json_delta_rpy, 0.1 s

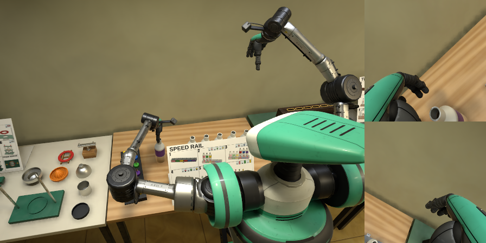R 496 -57 606, 0 0 -100, 100 -9 0, 96, tips 15 -12 123, 21 106 124, 4 106 125, -13 107 122, -28 104 102. L 538 363 199, 0 -1 -100, -99 15 0, 66, tips 15 -6 124, 24 -87 125, 6 -87 126, -10 -40 66, -21 -39 60. Base. Camera -334 378 1049, 74 -12 -66, -16 -99 0

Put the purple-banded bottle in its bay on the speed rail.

{"left": {"position": {"x": 0.2, "y": 0.1, "z": -9.4}}}
